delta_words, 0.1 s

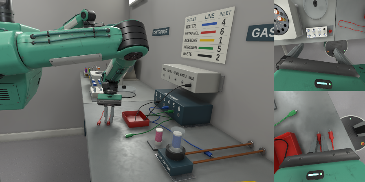R -110 345 767, 4 86 -51, -100 0 -8, 14. L -289 52 1194, 10 99 1, 6 0 -100, 110. Base. Camera 360, 1 25 97, 100 -6 0

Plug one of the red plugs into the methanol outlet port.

R up 13 ccw 2 close 14 L right 0 B500500500
